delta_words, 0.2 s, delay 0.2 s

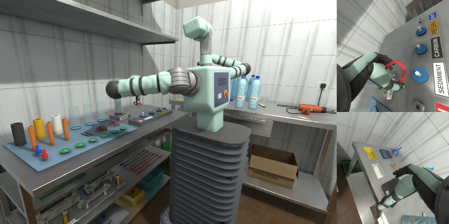R 316 79 1458, 0 100 1, 11 -1 99, 81, tips 13 -10 103, 18 89 104, 3 90 105. L -216 263 1166, 0 100 1, 22 1 -98, 53, tips 13 -7 105, 20 -77 105, 6 -69 105. Base. Camera 393, 1 26 97, 100 -3 0

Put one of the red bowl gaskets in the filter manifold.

R right 0 tipaway 0 L right 38 down 50 near 2 ccw 1 close 3t500498500i500502500m500501500 B500500500
